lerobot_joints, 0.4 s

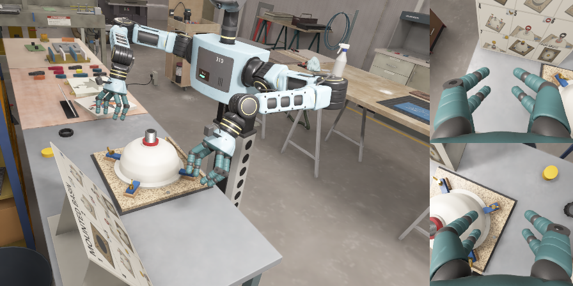R joints 102 51 -102 115 -99 68 -34, 505 -146 184, 34 14 -93, 18 -98 -9, 75, tips 18 -46 131, 19 46 131, -19 46 131, -19 -46 131. L joints -37 103 35 110 -102 52 -55, 555 383 231, 61 -1 -79, -1 -100 0, 38, tips 18 27 131, 19 -27 131, -19 -27 131, -19 27 130. Torso joints 773. Base. Camera 1048 807 712, -68 -54 -50, -67 73 13
{"right_j1.pos": 102.4, "right_j2.pos": 51.5, "right_j3.pos": -102.4, "right_j4.pos": 114.6, "right_j5.pos": -99.0, "right_j6.pos": 67.7, "right_j7.pos": -33.9, "right_grip.pos": 67, "right_thumb_x.pos": 18.3, "right_thumb_y.pos": -45.7, "right_thumb_z.pos": 131.1, "right_index_x.pos": 18.6, "right_index_y.pos": 45.6, "right_index_z.pos": 130.9, "right_middle_x.pos": -18.6, "right_middle_y.pos": 45.7, "right_middle_z.pos": 131.1, "right_ring_x.pos": -18.6, "right_ring_y.pos": -45.9, "right_ring_z.pos": 131.2, "left_j1.pos": -36.6, "left_j2.pos": 102.9, "left_j3.pos": 35.5, "left_j4.pos": 110.3, "left_j5.pos": -101.7, "left_j6.pos": 51.6, "left_j7.pos": -55.0, "left_grip.pos": 34, "left_thumb_x.pos": 18.2, "left_thumb_y.pos": 26.9, "left_thumb_z.pos": 130.6, "left_index_x.pos": 18.6, "left_index_y.pos": -27.0, "left_index_z.pos": 130.8, "left_middle_x.pos": -18.6, "left_middle_y.pos": -27.1, "left_middle_z.pos": 130.5, "left_ring_x.pos": -18.6, "left_ring_y.pos": 26.7, "left_ring_z.pos": 130.5, "t1.pos": 772.8, "forward.pos": 0.0, "left.pos": 0.0, "turn_left.pos": 0.0}

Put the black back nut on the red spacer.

{"right_j1.pos": 98.3, "right_j2.pos": 58.3, "right_j3.pos": -105.0, "right_j4.pos": 101.2, "right_j5.pos": -92.0, "right_j6.pos": 68.9, "right_j7.pos": -49.4, "right_grip.pos": 68, "right_thumb_x.pos": 18.3, "right_thumb_y.pos": -45.9, "right_thumb_z.pos": 131.1, "right_index_x.pos": 18.6, "right_index_y.pos": 46.0, "right_index_z.pos": 130.9, "right_middle_x.pos": -18.6, "right_middle_y.pos": 46.3, "right_middle_z.pos": 130.9, "right_ring_x.pos": -18.6, "right_ring_y.pos": -45.9, "right_ring_z.pos": 131.2, "left_j1.pos": -36.5, "left_j2.pos": 103.0, "left_j3.pos": 35.5, "left_j4.pos": 110.3, "left_j5.pos": -101.6, "left_j6.pos": 51.8, "left_j7.pos": -55.0, "left_grip.pos": 34, "left_thumb_x.pos": 18.4, "left_thumb_y.pos": 26.8, "left_thumb_z.pos": 130.4, "left_index_x.pos": 18.6, "left_index_y.pos": -27.1, "left_index_z.pos": 130.8, "left_middle_x.pos": -18.6, "left_middle_y.pos": -26.9, "left_middle_z.pos": 130.5, "left_ring_x.pos": -18.6, "left_ring_y.pos": 26.6, "left_ring_z.pos": 130.5, "t1.pos": 771.8, "forward.pos": 0.0, "left.pos": -0.1, "turn_left.pos": 0.0}
